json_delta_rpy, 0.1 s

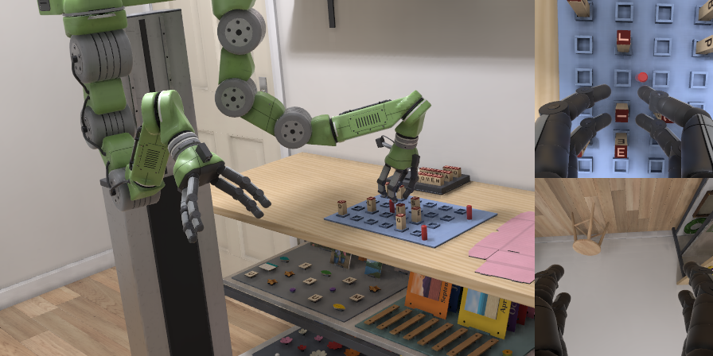R 567 -239 1083, 71 0 -71, 0 100 0, 126, tips 18 -74 147, 18 74 147, -18 74 147, -18 -74 147. L 303 486 877, -29 -1 -96, -5 100 0, 28, tips 18 22 146, 18 -22 147, -18 -22 146, -18 22 147. Base. Camera 1615 -941 1518, -76 58 -28, 63 77 -10

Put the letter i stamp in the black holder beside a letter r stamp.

{"left": {"grip": 0.23}}
